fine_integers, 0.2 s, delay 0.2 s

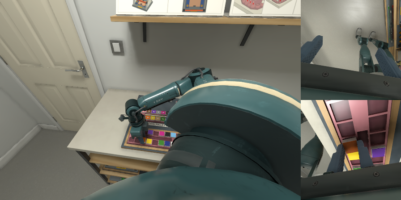R 308 -288 44, -20 -1 -98, 50 -86 -9, 27. L 347 350 357, 0 0 -100, 0 -100 0, 110. Base. Head -52 41. Camera 81 -66 589, 47 -59 -66, -78 -62 0
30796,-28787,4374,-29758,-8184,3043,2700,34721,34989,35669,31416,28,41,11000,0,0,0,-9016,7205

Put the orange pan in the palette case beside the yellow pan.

30561,-28700,3708,-30525,-8210,1393,0,34722,34991,35664,31415,29,39,11000,-13,-10,-3,-9013,7205
